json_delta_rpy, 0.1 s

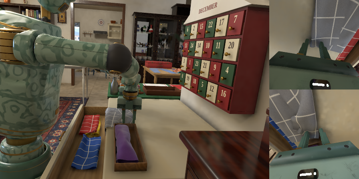R 505 -31 769, 0 -1 -100, 99 -13 0, 35. L 523 214 769, 0 -1 -100, -100 4 0, 36. Base. Camera 414 -885 1118, 12 97 -21, 99 -11 6

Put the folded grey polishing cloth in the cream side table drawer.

{"right": {"position": {"x": 0.4, "y": 0.1, "z": -1.3}}, "left": {"position": {"x": 0.7, "y": -0.1, "z": -2.0}, "rotation": {"roll": 0.0, "pitch": 0.2, "yaw": 0.0}}}
